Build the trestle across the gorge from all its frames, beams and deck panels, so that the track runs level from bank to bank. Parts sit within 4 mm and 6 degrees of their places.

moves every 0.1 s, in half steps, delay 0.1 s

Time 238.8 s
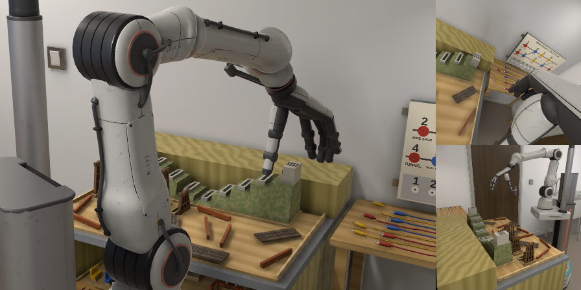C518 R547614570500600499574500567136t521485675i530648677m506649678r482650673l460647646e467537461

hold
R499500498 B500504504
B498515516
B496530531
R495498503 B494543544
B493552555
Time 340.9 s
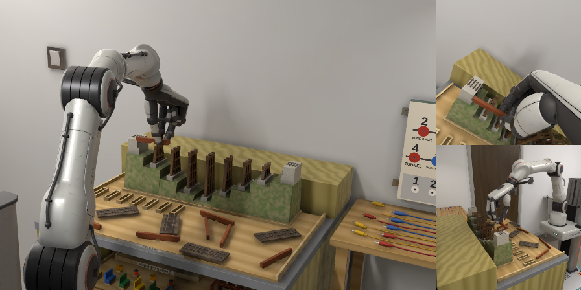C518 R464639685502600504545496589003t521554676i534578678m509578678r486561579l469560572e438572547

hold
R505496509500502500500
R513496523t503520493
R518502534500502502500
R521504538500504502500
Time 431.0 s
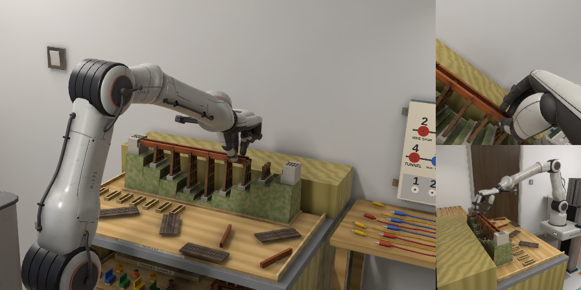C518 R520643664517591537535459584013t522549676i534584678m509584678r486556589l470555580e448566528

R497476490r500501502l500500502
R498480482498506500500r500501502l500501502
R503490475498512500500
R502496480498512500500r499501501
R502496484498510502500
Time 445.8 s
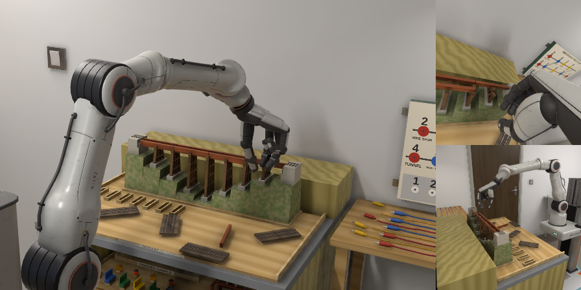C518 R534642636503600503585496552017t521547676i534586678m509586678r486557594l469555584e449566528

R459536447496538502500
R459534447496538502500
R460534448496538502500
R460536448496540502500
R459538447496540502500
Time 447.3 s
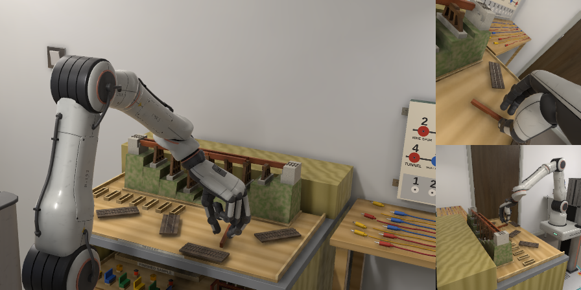C518 R511675606500600499598500479017t521547676i534586678m509586678r486557594l470555584e441563524

hold
R500504498
R500516498
R500524498
R500522498
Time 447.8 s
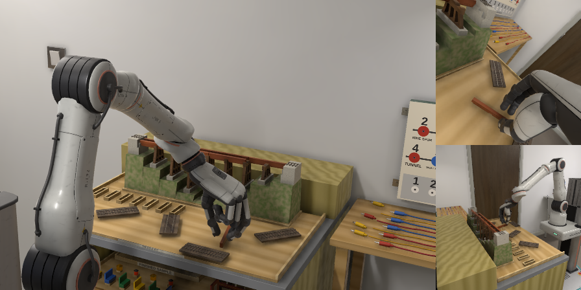C518 R511678606500600499598500479017t521547676i534586678m509586678r486557594l470555584e441564525

R500518498t500504501i500494500m500494500
R500510498
R500504498t500505500i500494500m500494499
Rt500507499i500494499m500494499
Ri500494500m500494500
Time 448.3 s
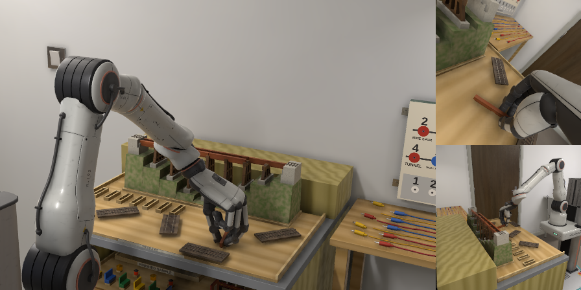C518 R511681606500600500598500479007t522551677i534579678m509580678r486557594l470555584e442564526

Rt500504499i499498499m500499499
Rt501511496i498495498m499496497r500500497l500501498
Rt502519493i498492496m499493495r500500496l501500496
Rt502520492i498490496m499491495r500500496l501501496
Rt502520493r500500496l501501496
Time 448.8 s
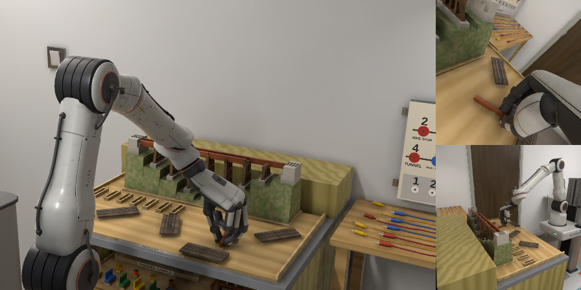C518 R511681606500600500598500479003t522554676i534578678m509578678r486557591l470556581e442564526

Rm500491496r500500496l501501496
R500494498r500501496
R500486498r500501496l500501497
R500478498r500501496l500501497
R500474498
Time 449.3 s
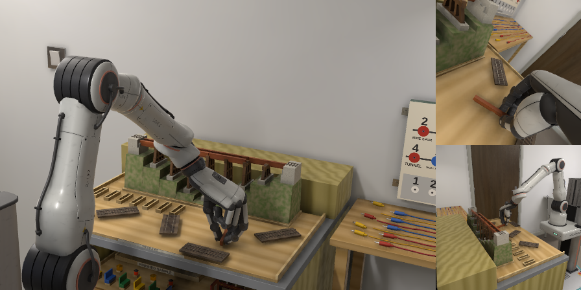C518 R511679606500600500598500479003t521554676i534577678m510578678r486558585l470558576e442564526

R500478498r499501497l500501497
hold
Rr499502498
hold
hold
R505490505500494498500t502519494r500502499l500501500
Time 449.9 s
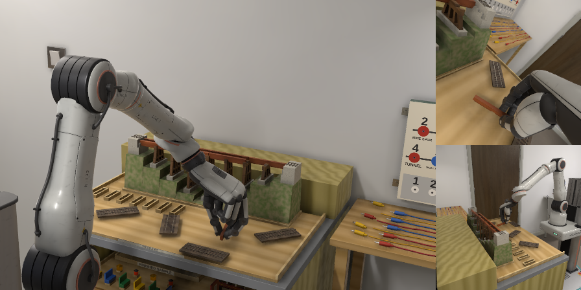C518 R511676606500600500598500479003t521554676i534577678m510578678r486560580l469559573e441563524

R512482513500486496500
R519472522499476494500
R523466527501468492500
R526462529503466490500
R525460527503466490500
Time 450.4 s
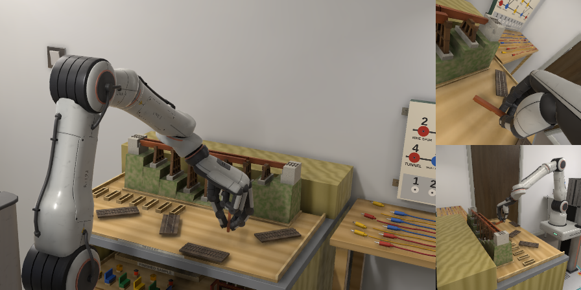C518 R515671611504600499600496496003t521554676i534577678m510578678r486561580l469560572e441563522

R526460529503466490500
R528462529505466489500
R528462529507466489500
R525462527507466491500
R526460529507464491500
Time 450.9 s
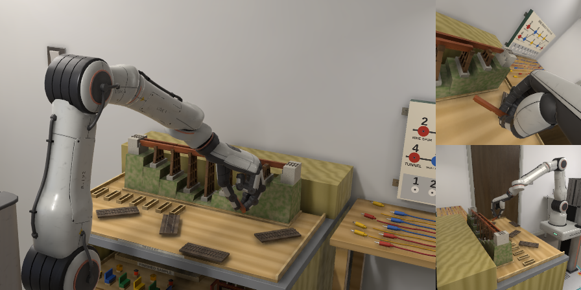C518 R523661620512599504595487527003t521554676i534577678m510578678r486561580l469560572e440562518

R527462527507464491500
R527462527507466493500
R525462525509468493500
R521468522509472495500
R518474514507478495500
